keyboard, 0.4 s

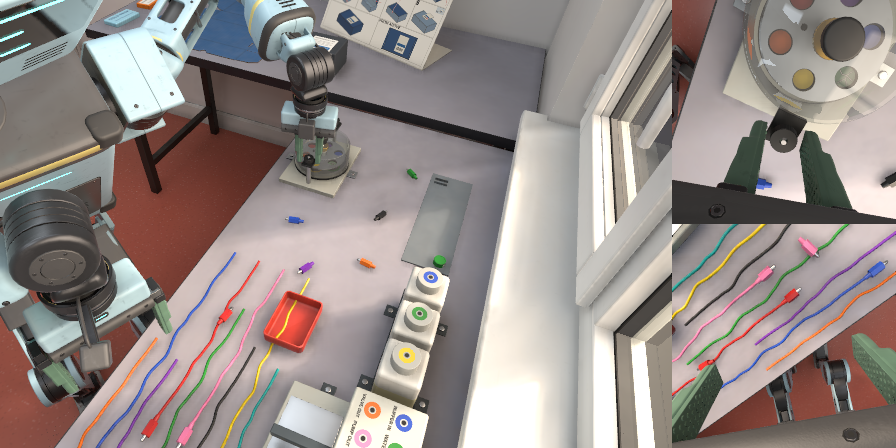R -237 533 270, 0 100 0, -74 0 -67, 110. L -22 641 804, 0 100 0, 99 0 -13, 29. Base. Camera 732, 4 73 68, 100 -6 0

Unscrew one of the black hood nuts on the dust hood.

L> e51
